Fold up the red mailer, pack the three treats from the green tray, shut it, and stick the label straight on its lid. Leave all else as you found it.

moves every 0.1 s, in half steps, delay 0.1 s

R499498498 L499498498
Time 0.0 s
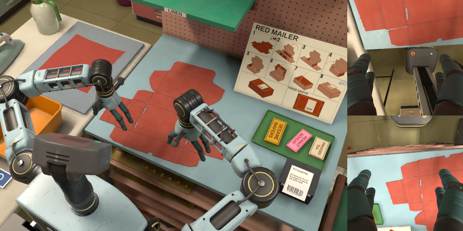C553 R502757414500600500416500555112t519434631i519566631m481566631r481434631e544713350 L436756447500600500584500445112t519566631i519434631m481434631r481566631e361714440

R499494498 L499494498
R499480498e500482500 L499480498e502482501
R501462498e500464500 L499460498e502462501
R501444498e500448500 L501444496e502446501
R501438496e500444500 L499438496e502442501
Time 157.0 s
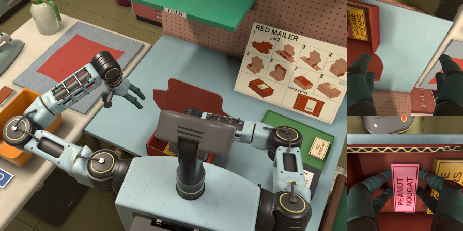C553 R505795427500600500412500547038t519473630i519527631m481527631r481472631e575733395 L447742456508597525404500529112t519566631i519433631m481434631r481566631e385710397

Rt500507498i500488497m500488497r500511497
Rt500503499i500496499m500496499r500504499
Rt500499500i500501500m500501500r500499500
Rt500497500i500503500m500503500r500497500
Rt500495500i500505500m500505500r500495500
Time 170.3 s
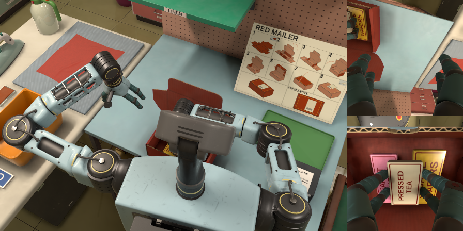C553 R499792434500600500412500548054t519465631i519535631m481534631r481464631e566730397 L447742456508597525404500529112t519566631i519433631m481434631r481566631e385710397

hold
Ri500504500r500497500
Ri500501500m500502500
R501484497
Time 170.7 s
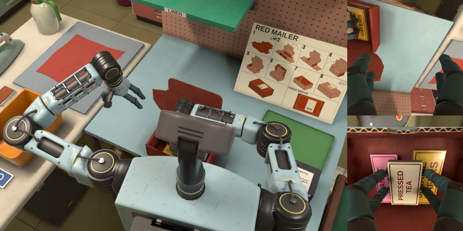C553 R499792434500600500412500548064t519460631i519541631m481540631r481459631e566730397 L447742456508597525404500529112t519566631i519433631m481434631r481566631e385710397

R501458497
R511428494
R527406486
R550398473e553454500
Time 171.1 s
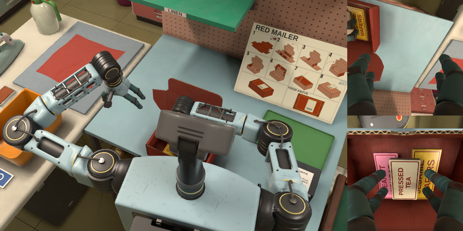C553 R499785433499600500412499548065t519460631i519540631m481540631r481459631e568727398 L447742456508597525404500529112t519566631i519433631m481434631r481566631e385710397

R572404459
R591416447
R605430438
R611446432
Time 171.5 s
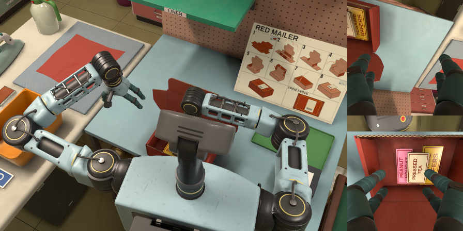C553 R510769427499600501412499548065t519460631i519540631m481541631r481459631e583721395 L447742456508597525404500529112t519566631i519433631m481434631r481566631e385710397

R616458426
R608472429
R596484435
R571492450
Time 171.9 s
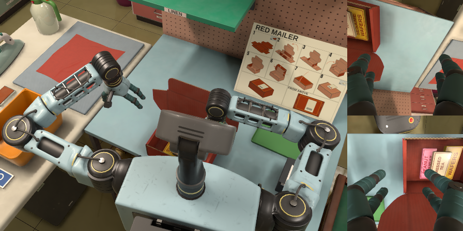C553 R528763416499600501412498548065t519460631i519540631m481541631r481459631e600720385 L447742456508597525404500529112t519566631i519433631m481434631r481566631e384710397

hold
R518498485
hold
hold
